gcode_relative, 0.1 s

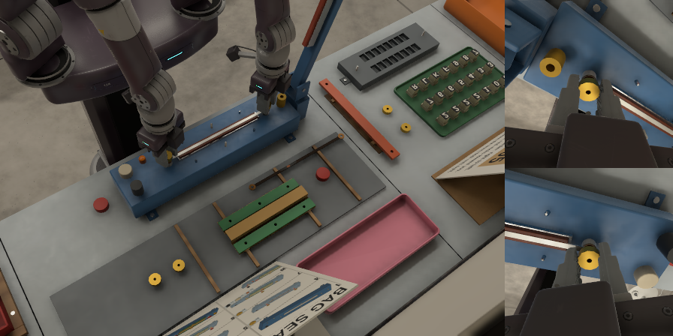R 326 -56 89, 0 0 -100, 42 -91 0, 24. L 324 214 90, -1 0 -100, 42 -91 0, 24. Base. Camera 868 -244 973, -40 32 -86, 56 83 5

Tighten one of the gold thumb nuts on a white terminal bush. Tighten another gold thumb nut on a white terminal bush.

T1 G91 G1 X0.0 Y0.0 Z0.0 A-0.1 B-0.1 C-12.8 S0.0
T2 G91 G1 X0.0 Y0.0 Z0.0 A-0.3 B0.0 C-12.8 S0.0
